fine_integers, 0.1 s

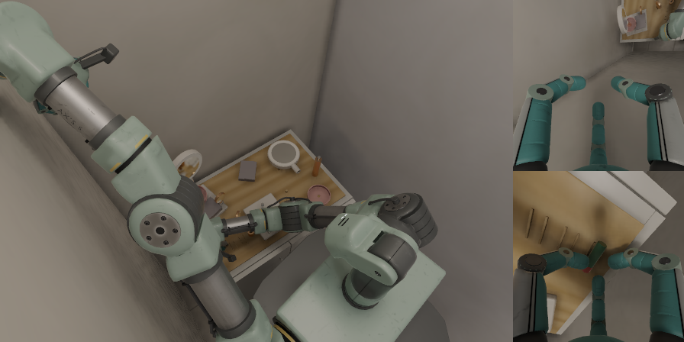R 443 85 27, 0 0 -100, 17 99 0, 28, tips 0 -22 133, 19 11 132, -19 11 133. L 585 156 772, 41 -21 -89, -89 -30 -34, 40, tips 0 28 147, 24 -14 146, -24 -14 147. Base. Camera 36 236 1265, 38 -35 -86, -69 -72 -2
44299,8461,2709,-2615,-31282,-1,2793,0,-2201,13270,1915,1084,13246,-1900,1086,13316,58453,15579,77181,-23688,18005,-7032,3951,0,2756,14658,2404,-1389,14623,-2411,-1411,14653,0,0,0

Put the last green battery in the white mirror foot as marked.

44325,8259,2659,-2620,-31285,1,2784,0,-2232,13263,1876,1070,13307,-1873,1077,13302,58424,15565,77196,-23680,18003,-7016,3985,0,2753,14662,2439,-1400,14633,-2441,-1413,14608,-6,-5,-1
